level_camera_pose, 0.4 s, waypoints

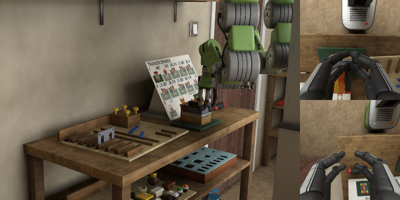R 503 401 2105, 0 100 0, -60 0 -80, 22, tips 18 -19 147, 18 19 147, -18 19 147, -18 -19 146. L 259 439 1790, 0 100 0, -60 0 -80, 0, tips 19 5 146, 18 -8 146, -18 -6 146, -18 6 146. Base. Camera 536, 0 22 97, 100 -2 0
R626600776500600500440500420022t500500500i500500500m500500500r500500500 L565610698500600500440500420000t500500500i500500500m500500500r500500500 B500500500

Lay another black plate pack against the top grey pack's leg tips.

R626600776500600500440500420023t500499500r500499500 L567606693500600500440500420014t500511501i500491501m500489501r500511501
